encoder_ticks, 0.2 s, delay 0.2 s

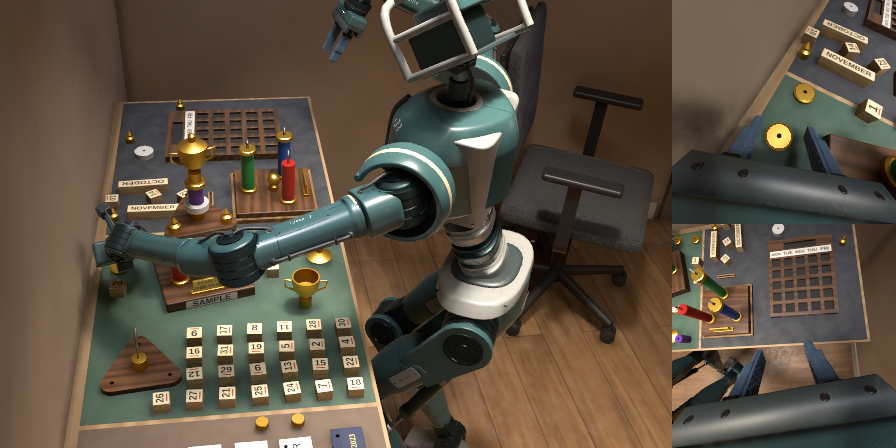R joints 82 80 -61 97 -78 86 -22, 470 -403 275, 36 31 -88, 65 -76 0, 54. L joints 74 47 -94 60 -56 36 -52, 652 296 41, 51 -48 -71, -68 -73 1, 58. Torso joints 333. Base. Camera -309 1398 1202, 30 -74 -60, -91 -41 4
2986,2954,1353,3151,1163,3021,1800,54,2892,2587,980,2734,1416,2462,1454,58,333,0,0,2048

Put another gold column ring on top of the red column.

2986,2954,1353,3151,1163,3021,1800,54,2852,2565,1003,2689,1436,2458,1406,58,333,0,0,2048
